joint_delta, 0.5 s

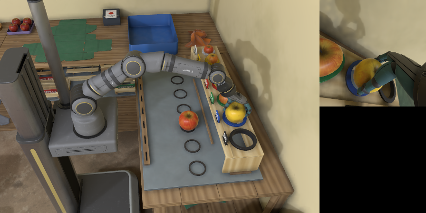R joints -7 49 -23 55 10 43 12, 687 -63 166, 0 0 -100, 94 -34 0, 77, tips 13 -8 104, 18 82 106, 3 81 105. Torso joints 512. Base. Camera 282 -873 1028, 7 71 -70, 99 -10 0

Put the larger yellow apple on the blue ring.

R500507502515501477501485t500518503i500489502m501491500
